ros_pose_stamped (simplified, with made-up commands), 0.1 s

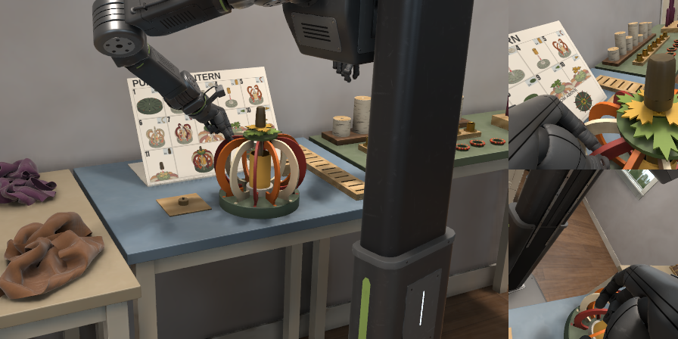R 269 -245 1098, 0 1 -100, -40 92 1, 20, tips 14 17 90, 14 62 91, 5 37 62, -8 34 55, -18 33 50. L 404 33 969, -35 -36 -86, -68 74 -3, 0, tips 13 -32 105, 14 -46 106, 5 -36 57, -8 -34 51, -18 -33 46. Base. Camera -823 1020 1472, 71 -61 -35, -65 -76 1
right_pose: {position: {x: 0.2687, y: -0.2446, z: 1.0977}, orientation: {x: 0.204, y: -0.979, z: -0.004, w: 0.001}}
right_gripper: {position: 0.0200}
right_thumb: {thumb_x: 0.0140, thumb_y: 0.0169, thumb_z: 0.0903}
right_index: {index_x: 0.0136, index_y: 0.0622, index_z: 0.0913}
right_middle: {middle_x: 0.0053, middle_y: 0.0367, middle_z: 0.0622}
right_ring: {ring_x: -0.0082, ring_y: 0.0341, ring_z: 0.0553}
right_little: {little_x: -0.0176, little_y: 0.0329, little_z: 0.0499}
left_pose: {position: {x: 0.4044, y: 0.0334, z: 0.9694}, orientation: {x: 0.346, y: -0.901, z: 0.109, w: 0.238}}
left_gripper: {position: 0.0000}
left_thumb: {thumb_x: 0.0125, thumb_y: -0.0319, thumb_z: 0.1048}
left_index: {index_x: 0.0135, index_y: -0.0461, index_z: 0.1059}
left_middle: {middle_x: 0.0055, middle_y: -0.0363, middle_z: 0.0566}
left_ring: {ring_x: -0.0081, ring_y: -0.0337, ring_z: 0.0511}
left_little: {little_x: -0.0178, little_y: -0.0328, little_z: 0.0461}
base: {forward: 0.0000, left: 0.0000, turn_left: 0.000}

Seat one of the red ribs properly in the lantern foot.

right_pose: {position: {x: 0.2688, y: -0.2447, z: 1.0974}, orientation: {x: 0.204, y: -0.979, z: -0.004, w: 0.001}}
right_gripper: {position: 0.0205}
right_thumb: {thumb_x: 0.0141, thumb_y: 0.0169, thumb_z: 0.0903}
right_index: {index_x: 0.0134, index_y: 0.0622, index_z: 0.0912}
right_middle: {middle_x: 0.0053, middle_y: 0.0368, middle_z: 0.0622}
right_ring: {ring_x: -0.0082, ring_y: 0.0342, ring_z: 0.0553}
right_little: {little_x: -0.0174, little_y: 0.0328, little_z: 0.0499}
left_pose: {position: {x: 0.4066, y: 0.0306, z: 0.9707}, orientation: {x: 0.350, y: -0.901, z: 0.097, w: 0.239}}
left_gripper: {position: 0.0002}
left_thumb: {thumb_x: 0.0130, thumb_y: -0.0402, thumb_z: 0.1023}
left_index: {index_x: 0.0150, index_y: -0.0373, index_z: 0.1029}
left_middle: {middle_x: 0.0054, middle_y: -0.0363, middle_z: 0.0549}
left_ring: {ring_x: -0.0081, ring_y: -0.0347, ring_z: 0.0491}
left_little: {little_x: -0.0178, little_y: -0.0338, little_z: 0.0441}
